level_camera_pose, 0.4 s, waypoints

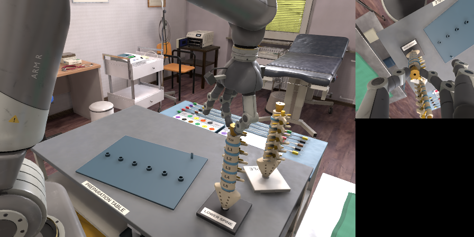R 154 303 604, -2 100 5, -39 -5 92, 21, tips 0 -23 175, 30 99 175, 0 21 178, -30 99 175. Base. Camera 1405, 0 43 90, 100 -1 0
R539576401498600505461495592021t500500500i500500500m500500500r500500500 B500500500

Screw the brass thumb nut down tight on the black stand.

R539576401498600504462495593032t500493500i500507496m500507500r500507496
